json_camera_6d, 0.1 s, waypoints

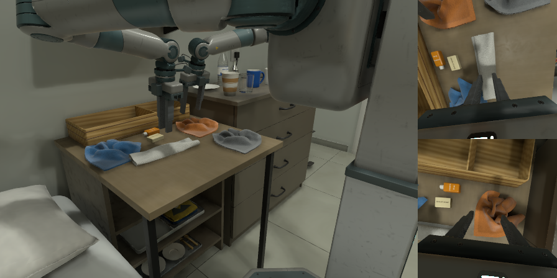R -81 -134 1149, -17 84 51, 69 -27 67, 81. L -153 -43 921, -7 90 43, 71 35 -61, 29. Base. Camera 1160, -1 -93 -37
{"right": {"position": [-0.081, -0.134, 1.149], "rotation": [-0.699, -0.468, 0.540, 0.695, -0.268, 0.667], "gripper": 0.081}, "left": {"position": [-0.153, -0.043, 0.921], "rotation": [0.702, -0.265, 0.661, 0.709, 0.351, -0.612], "gripper": 0.029}, "base": [0.000, 0.000, 0.000]}

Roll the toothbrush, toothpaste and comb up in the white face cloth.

{"right": {"position": [-0.080, -0.133, 1.149], "rotation": [-0.698, -0.468, 0.543, 0.697, -0.265, 0.667], "gripper": 0.081}, "left": {"position": [-0.154, -0.009, 0.932], "rotation": [0.727, -0.256, 0.637, 0.686, 0.297, -0.664], "gripper": 0.050}, "base": [0.000, 0.000, 0.000]}
